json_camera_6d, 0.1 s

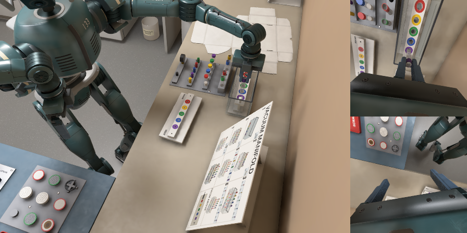R -327 8 876, 3 62 79, -15 -77 61, 110. L 272 -148 1131, 4 61 79, 95 23 -22, 15. Base. Camera 992, -4 -61 -79
{"right": {"position": [-0.327, 0.008, 0.876], "rotation": [-0.988, 0.140, -0.067, -0.151, -0.775, 0.614], "gripper": 0.110}, "left": {"position": [0.272, -0.148, 1.131], "rotation": [0.316, -0.761, 0.566, 0.948, 0.230, -0.220], "gripper": 0.015}, "base": [0.000, 0.000, 0.000]}

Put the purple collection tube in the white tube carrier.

{"right": {"position": [-0.328, 0.008, 0.876], "rotation": [-0.988, 0.140, -0.067, -0.151, -0.775, 0.613], "gripper": 0.110}, "left": {"position": [0.274, -0.137, 1.140], "rotation": [0.316, -0.760, 0.569, 0.948, 0.227, -0.224], "gripper": 0.011}, "base": [0.000, 0.000, 0.000]}
